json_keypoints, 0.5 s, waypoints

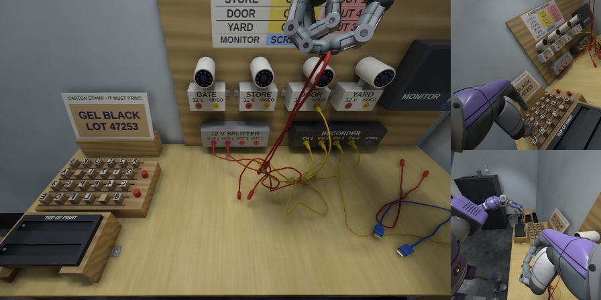R 395 -108 450, -55 4 -84, 33 93 -17, 0, tips 18 38 107, 19 51 109, 6 45 62, -10 43 56. L 381 460 222, 35 -14 -93, -86 35 -38, 17, tips 15 -24 124, 16 -69 125, 6 -43 74, -10 -40 66. Base. Head 0 43. Camera 177 0 516, 74 0 -68, 0 -100 0
{"right": {"points": [460.5, -113.0, 550.8, 391.6, -117.7, 452.1, 398.2, -99.2, 448.7], "thumb": [17.8, 38.3, 106.6], "index": [19.2, 50.7, 108.5], "middle": [6.4, 45.3, 62.5], "ring": [-10.1, 42.9, 55.6]}, "left": {"points": [339.5, 476.6, 333.1, 365.5, 466.5, 215.0, 397.4, 453.3, 229.0], "thumb": [15.1, -24.1, 124.1], "index": [15.5, -69.3, 125.1], "middle": [6.4, -43.4, 74.2], "ring": [-10.3, -40.2, 66.4]}, "base": [0.0, 0.0, 0.000], "head": [-0.001, 0.742]}

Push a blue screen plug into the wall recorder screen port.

{"right": {"points": [460.3, -113.1, 551.1, 391.5, -117.7, 452.4, 398.1, -99.2, 448.9], "thumb": [20.0, 53.1, 97.6], "index": [22.5, 36.7, 97.5], "middle": [6.4, 44.6, 63.2], "ring": [-10.1, 42.8, 55.8]}, "left": {"points": [339.4, 476.6, 333.2, 365.5, 466.5, 215.0, 397.2, 453.4, 229.0], "thumb": [15.0, -24.5, 124.2], "index": [15.5, -69.4, 125.0], "middle": [5.6, -43.4, 74.2], "ring": [-10.3, -40.2, 66.6]}}
